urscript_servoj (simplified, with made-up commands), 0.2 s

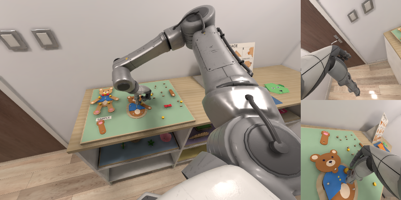R joints 102 59 -109 107 -98 92 -33, 541 -284 50, 0 0 -100, 14 -99 0, 4, tips 17 36 123, 18 66 124, 7 47 80, -11 43 71. L joints 59 78 -14 122 81 -103 51, 564 369 334, 0 0 -100, -100 0 0, 104, tips 9 10 133, 25 -112 135, 6 -113 135, -11 -113 131. Torso joints 594. Base. Head -35 42. Camera 123 -47 499, 61 -43 -67, -57 -82 0
right: servoj([1.7763, 1.0365, -1.8986, 1.8748, -1.7099, 1.6121, -0.5686])
right: rq_move(244)
right: set_thumb([0.017, 0.036, 0.123])
right: set_index([0.018, 0.066, 0.124])
right: set_middle([0.007, 0.047, 0.080])
right: set_ring([-0.011, 0.043, 0.071])
left: servoj([1.0224, 1.3574, -0.2371, 2.1275, 1.4208, -1.7968, 0.8869])
left: rq_move(0)
left: set_thumb([0.009, 0.010, 0.133])
left: set_index([0.025, -0.112, 0.135])
left: set_middle([0.006, -0.113, 0.135])
left: set_ring([-0.011, -0.113, 0.131])
set_torso([0.594])
set_base([0.000, 0.000, 0.0000])
set_head([-0.6120, 0.7331])

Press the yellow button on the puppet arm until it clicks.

right: servoj([1.7754, 1.0375, -1.8977, 1.8750, -1.7106, 1.6100, -0.5682])
right: rq_move(249)
right: set_thumb([0.017, 0.038, 0.123])
right: set_index([0.018, 0.064, 0.124])
set_base([0.000, 0.000, 0.0001])
